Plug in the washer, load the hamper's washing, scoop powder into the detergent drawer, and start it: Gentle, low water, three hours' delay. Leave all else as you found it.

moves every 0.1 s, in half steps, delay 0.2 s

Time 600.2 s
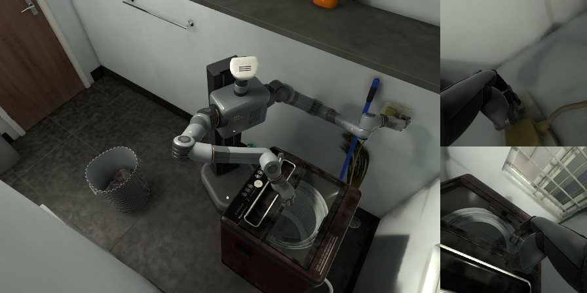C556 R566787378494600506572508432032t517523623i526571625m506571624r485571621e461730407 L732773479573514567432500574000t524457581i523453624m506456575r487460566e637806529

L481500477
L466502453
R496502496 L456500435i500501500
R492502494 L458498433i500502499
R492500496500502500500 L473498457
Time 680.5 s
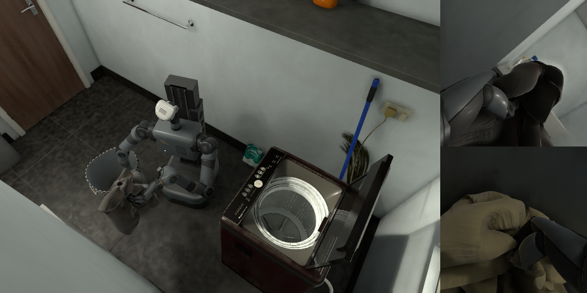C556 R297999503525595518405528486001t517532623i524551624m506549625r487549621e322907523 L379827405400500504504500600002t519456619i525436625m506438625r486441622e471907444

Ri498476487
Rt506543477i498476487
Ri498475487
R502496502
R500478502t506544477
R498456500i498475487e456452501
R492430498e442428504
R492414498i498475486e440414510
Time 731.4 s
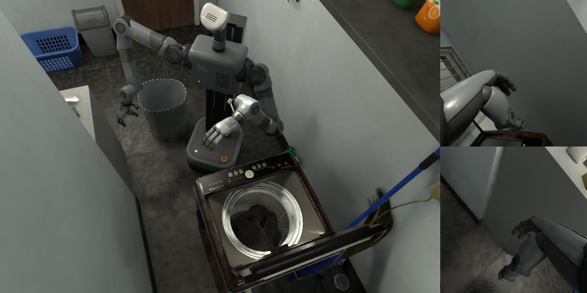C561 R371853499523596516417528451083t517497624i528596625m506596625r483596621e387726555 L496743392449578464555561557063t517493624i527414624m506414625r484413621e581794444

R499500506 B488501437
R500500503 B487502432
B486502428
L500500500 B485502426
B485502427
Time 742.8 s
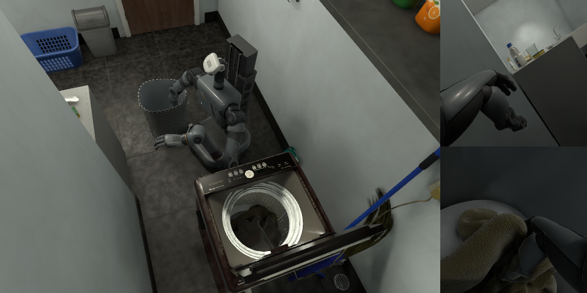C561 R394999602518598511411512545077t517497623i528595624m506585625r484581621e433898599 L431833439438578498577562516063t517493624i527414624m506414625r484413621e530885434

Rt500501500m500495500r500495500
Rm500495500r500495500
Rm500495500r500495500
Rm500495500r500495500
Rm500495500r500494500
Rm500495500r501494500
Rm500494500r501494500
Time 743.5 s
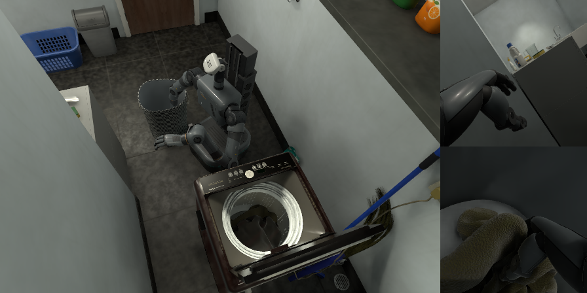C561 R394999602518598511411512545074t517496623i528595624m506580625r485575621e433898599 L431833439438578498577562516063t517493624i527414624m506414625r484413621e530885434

Rm500494500r501494499
Rm500494500r501493499
Rm500494500
Rm500493499r501494500
Rm500493499r500495500
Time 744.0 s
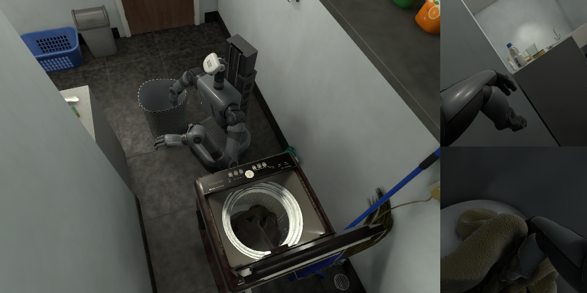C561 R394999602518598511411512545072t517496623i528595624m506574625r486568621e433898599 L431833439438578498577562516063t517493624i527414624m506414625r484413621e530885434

Rm500493499r501494500
Rm500493499r501494499
Rt500513501i499492501m500496498r499510499
Rt501531501i499482501m500492497
Rt502548495i498472499m500487495r499509500
Rt503548491i498469498m500485495r500502500
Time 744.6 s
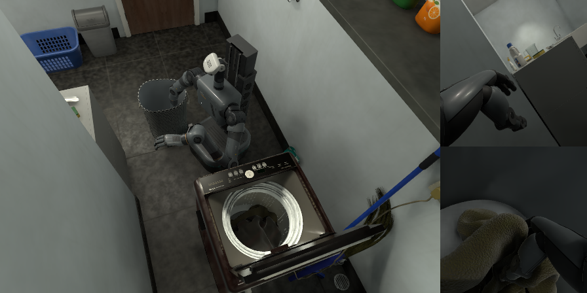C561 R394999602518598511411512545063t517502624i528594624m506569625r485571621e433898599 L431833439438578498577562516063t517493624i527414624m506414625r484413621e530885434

Rt504542486i498470495m500479494r500495500
Rt504540484i498477494m500475494r501489500
Ri499482495m500475494r501485500
R501504502500500500500t505540484i499484495m500475493r501487500
R503504500t505542482i499484494m500475491r501487497
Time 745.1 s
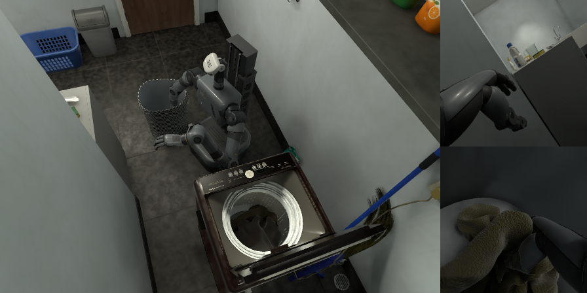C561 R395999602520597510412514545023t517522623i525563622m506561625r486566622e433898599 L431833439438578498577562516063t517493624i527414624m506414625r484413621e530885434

Rt505544481i499482494m500475490r501490496
Rt505545480r501490496
Rt506546480i499482493m500476489r501492497
Ri499482492
R504504499t506547479i498481492
R504488499
R500468500499500498500
R487444503495498494500t506548479
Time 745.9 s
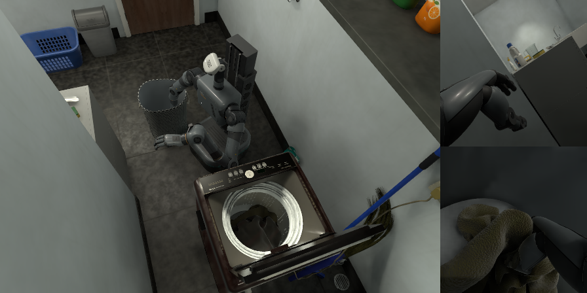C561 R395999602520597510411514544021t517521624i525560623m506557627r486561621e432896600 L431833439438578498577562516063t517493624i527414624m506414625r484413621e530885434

R477424506490498487500e438416547
R469408512485494484500
R470400516479490483500
R480394516476488489500
R493390511478486495500
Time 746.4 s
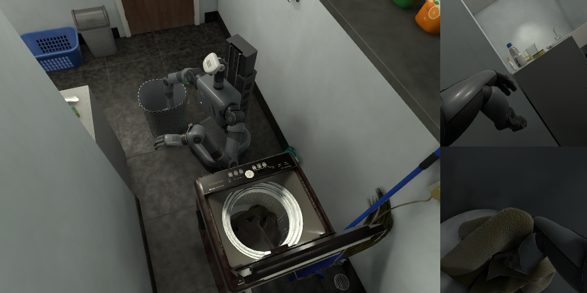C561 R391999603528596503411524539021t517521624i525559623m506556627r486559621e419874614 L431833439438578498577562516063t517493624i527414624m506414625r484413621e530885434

R503390508484484502500e504398560
R507390502488484507500
R510390497492488509500
R512390493496490508500
R510392487498488507500
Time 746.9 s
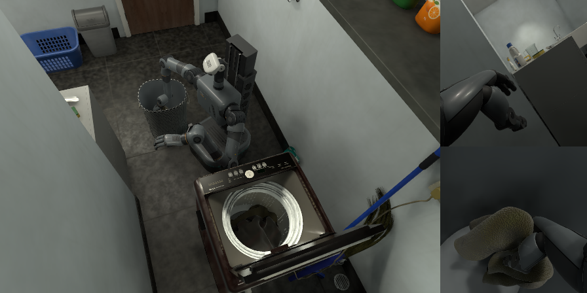C561 R390986605526596494407527523020t520521624i525559623m506555627r486558620e421848630 L431833439438578498577562516063t517493624i527414624m506414625r484413621e530885434

R506394482499488506500i499482492
R497396477501488502500
R487398474502488496500
R484398480502486493500
R483400488501488492500
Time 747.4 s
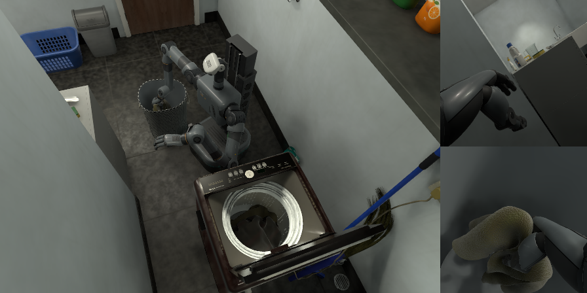C561 R391957600522598497403522513019t521521624i525559623m506556627r486558621e427824633 L431833439438578498577562516063t517493624i527414624m506414625r484413621e530885434

R490408497501490492500
R501426504
R504458505500496497500t501548478
R501486502
hold
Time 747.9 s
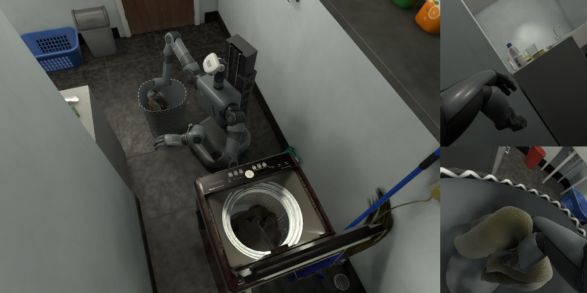C561 R389934599527596500404526506019t522521624i525559623m506555627r486557620e437806632 L431833439438578498577562516063t517493624i527414624m506414625r484413621e530885434

hold
R501500502499500498500
hold
hold
R500500500499498498500
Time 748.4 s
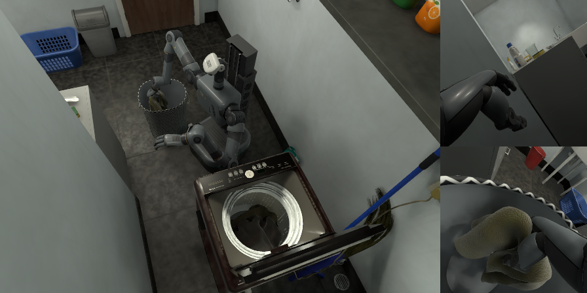C561 R389933599527596500404527506019t522522624i525559623m506555627r486557620e437806632 L431833439438578498577562516063t517493624i527414624m506414625r484413621e530885434

hold
hold
hold
hold
hold
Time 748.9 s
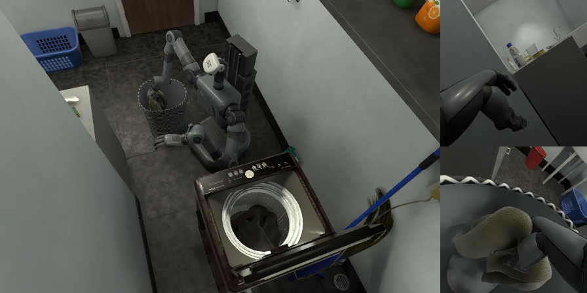C561 R389934599527596500404527505019t522522624i525559623m506555627r486557620e437806632 L431833439438578498577562516063t517493624i527414624m506414625r484413621e530885434

hold
hold
hold
hold
hold
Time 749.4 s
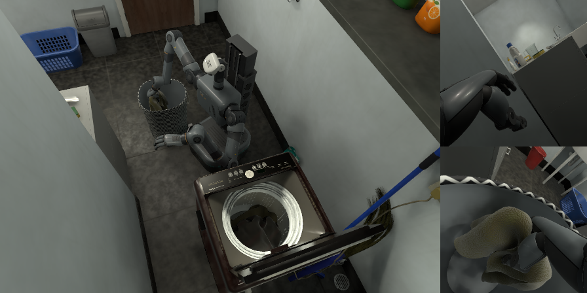C561 R389934599527596500404527505019t522522624i525559623m506555627r486557620e437806632 L431833439438578498577562516063t517493624i527414624m506414625r484413621e530885434

hold
hold
hold
hold
hold
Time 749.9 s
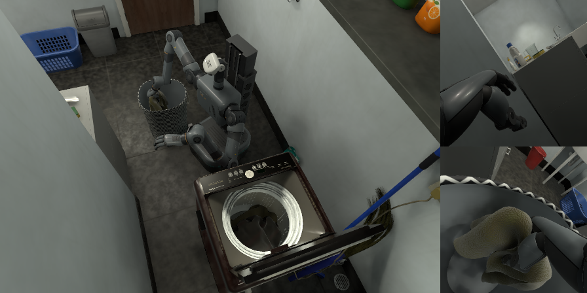C561 R389934599527596500404527505019t522522624i525559623m506555627r486557620e437806632 L431833439438578498577562516063t517493624i527414624m506414625r484413621e530885434

hold
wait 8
R502498499 L500498500
R502492499e504496505 L500492500e500492500
R500484500e502488506 L500486500e501486502
R500478500e500480503 L500478500e501480502
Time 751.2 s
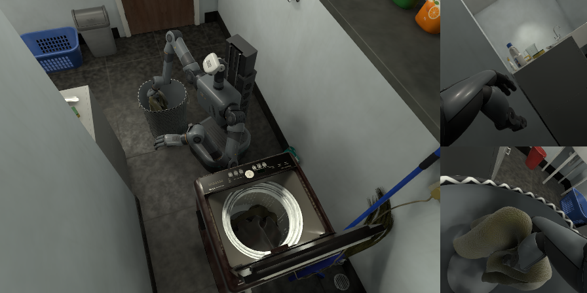C561 R389933599527596500404527505019t522522624i525559623m506555627r486557620e437806633 L430832439438578498577562516063t517493624i527414624m506414625r484413621e530884433

R501474502e497474500 L500474500e501474502
R500468500e499466498 L500468500e500468500
R500460500e500460500 L501460502e500462500
R500454500e502456499 L500454500e499456498
R501450502e504450499 L502448499e498452497
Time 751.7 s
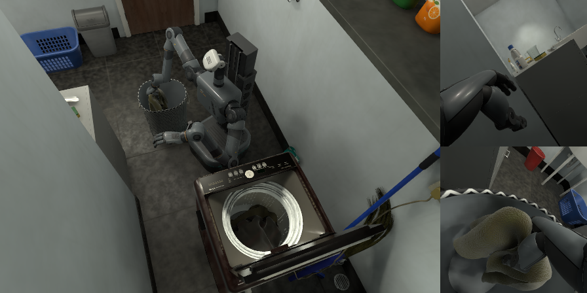C561 R389925599527596500404527505019t522522624i525559623m506555627r486557620e437798633 L430824439438578498577562516063t517493624i527414624m506414625r484413621e530876434

R501448502e506450498 L502448499e496452495
R500452500e502454499 L500454500e498456497
R502458499e499458498 L500460500e500460500
R503462500e497460500 L500462500e501462502
R501458502e500458500 L500456500e500458500
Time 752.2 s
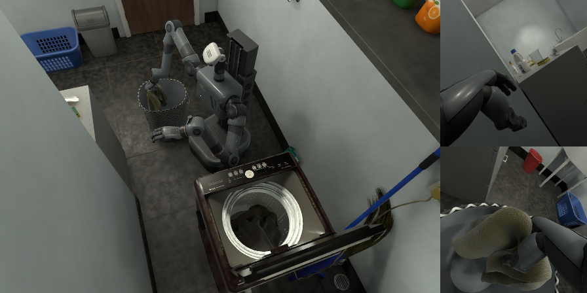C561 R389912599527596500404527505019t522522624i525559623m506555627r486557620e438785633 L431812439438578498577562516063t517493624i527414624m506414625r484413621e529864433

R500456500e500456500 L501454502e499456498
R500458500e500458500 L500458500e500458500
R502458499e500458500 L500460500e500460500
R500460500e500460500 L500460500e501460502
R501458502e500458500 L501458502e500458500
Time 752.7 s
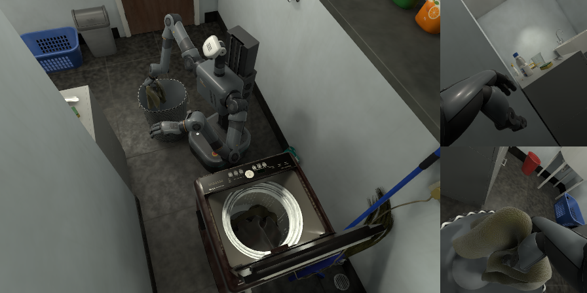C561 R389901599527596500404527505019t522522624i525559623m506555627r486557620e438774633 L430800439438578498577562516063t517493624i527414624m506414625r484413621e529852433

R500458500e500458500 L500458500e500458500
R500458500e499458498 L502460499e501460502
R502460499e497460500 L502460499e501460502
R503458500e500458500 L500458500e500458500
R500458500e500458500 L500458500e500458500
